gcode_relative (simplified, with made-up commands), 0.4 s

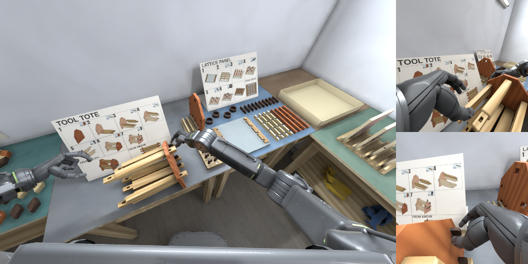R 498 128 126, -17 70 -70, 98 18 -6, 13, tips 13 20 105, 13 55 105, 6 37 61, -9 34 53, -18 34 48. L 332 383 225, 14 -74 -66, -99 -5 -15, 39, tips 13 -13 104, 20 -65 106, 5 -65 105, -8 -34 55, -18 -33 50. Base. Camera 129 4 670, 63 1 -78, 2 -100 0

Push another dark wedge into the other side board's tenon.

T1 G91 G1 X-0.8 Y-59.7 Z-1.5 A2.7 B0.0 C1.4 S8.1
T1 M100 (thumb) -0.1 4.4 -0.1
T1 M100 (middle) -1.0 -0.7 0.7
T1 M100 (ring) 0.0 0.3 1.0
T1 M100 (little) -0.7 0.1 1.0
